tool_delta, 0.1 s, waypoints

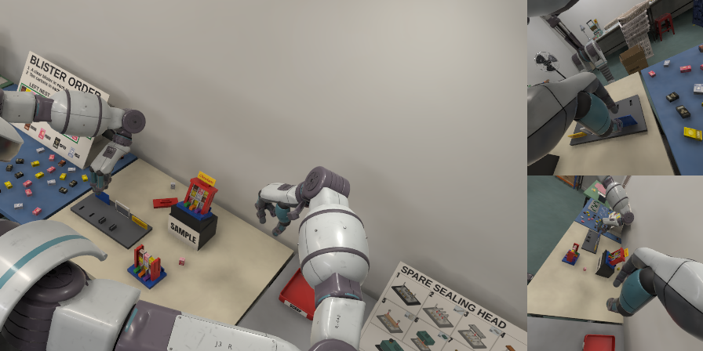R 178 945 881, 0 100 1, -67 0 74, 16, tips 22 32 153, 23 84 155, 9 54 92. L -357 1198 1197, -7 99 -11, 32 12 94, 6, tips 22 -40 153, 23 -77 155, 9 -54 93. Base. Camera 1274, 11 66 75, 99 -17 0

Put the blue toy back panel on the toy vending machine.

R499500500500500499501t500499500i500501500m500500500 L499502511500500500494t500496500i501506500m500500501 B500500500
